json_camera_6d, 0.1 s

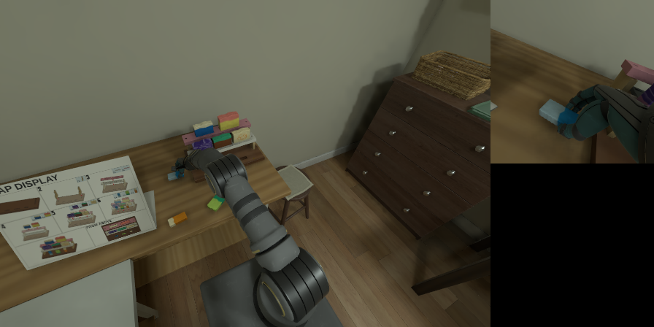R -307 45 935, -42 72 55, -37 -69 62, 27, tips 13 19 104, 20 59 105, 5 58 105. Base. Camera 735, 0 -67 -74
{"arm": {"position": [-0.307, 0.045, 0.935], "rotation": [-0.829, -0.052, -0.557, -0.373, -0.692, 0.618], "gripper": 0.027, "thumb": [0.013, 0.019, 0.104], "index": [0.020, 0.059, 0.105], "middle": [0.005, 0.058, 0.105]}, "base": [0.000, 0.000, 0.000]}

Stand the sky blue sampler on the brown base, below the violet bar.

{"arm": {"position": [-0.307, 0.031, 0.919], "rotation": [-0.829, 0.126, -0.544, -0.469, -0.688, 0.555], "gripper": 0.012, "thumb": [0.013, 0.032, 0.101], "index": [0.019, 0.054, 0.104], "middle": [0.005, 0.050, 0.103]}, "base": [0.000, 0.000, 0.000]}
